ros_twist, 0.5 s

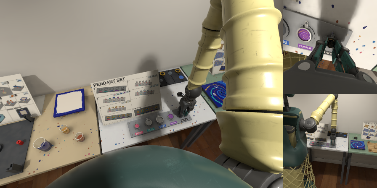R 487 -418 867, -1 1 -100, 1 -100 -1, 25. Base. Head -16 51. Camera 124 -22 1638, 60 -17 -78, -28 -96 0

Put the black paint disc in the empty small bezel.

twist: {linear: {x: 0.001, y: -0.001, z: -0.007}, angular: {x: 0.00, y: 0.00, z: 0.00}}
gripper: {position: 0.019}
cmd_vel: {linear: {x: 0.000, y: 0.000}, angular: {z: 0.000}}
head: {pan: 0.00, tilt: 0.00}
